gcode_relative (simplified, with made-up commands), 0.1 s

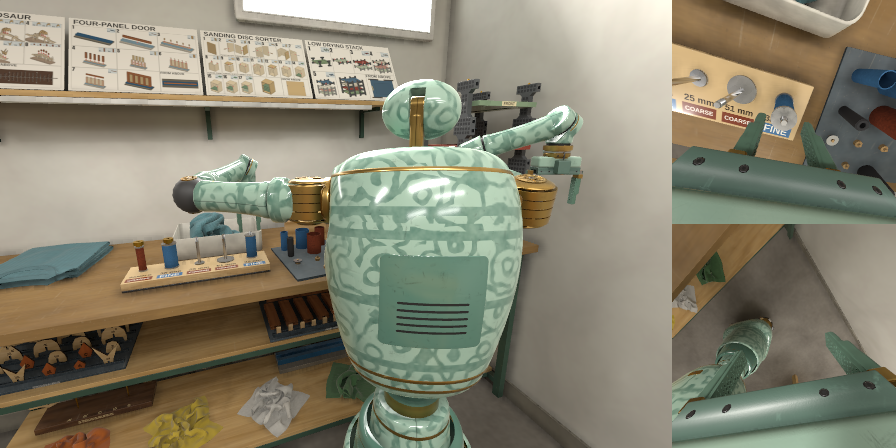R 319 -419 267, 0 0 -100, 0 -100 0, 110. L 434 509 141, 0 1 -100, 47 -88 -1, 50. Base. Camera -638 124 445, 96 7 -26, 7 -100 -1

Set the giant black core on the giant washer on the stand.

T2 G91 G1 X-0.5 Y-13.0 Z8.2 A-0.1 B0.0 C-0.3 S58.2
